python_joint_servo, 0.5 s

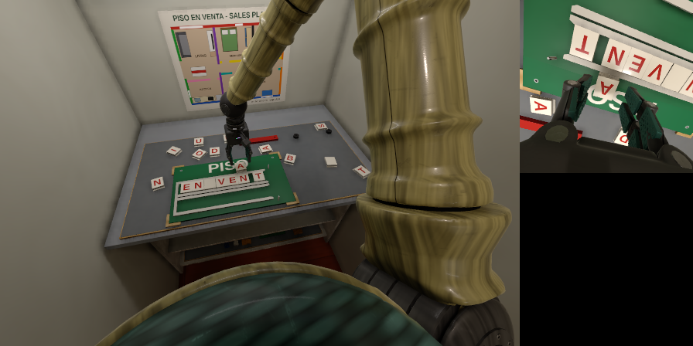R joints 139 14 13 112 -37 -34 43, 689 -208 90, 0 -1 -100, 19 98 -1, 57. Torso joints 631. Head -25 48. Camera 121 -34 648, 61 -28 -74, -42 -91 0
arm.servo_j([2.419, 0.247, 0.225, 1.957, -0.640, -0.589, 0.754])
arm.gripper.move(0.057)
torso.move(0.631)
head.move(-0.436, 0.839)

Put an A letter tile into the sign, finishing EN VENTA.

arm.servo_j([2.328, 0.269, 0.257, 1.868, -0.598, -0.698, 0.697])
arm.gripper.move(0.053)
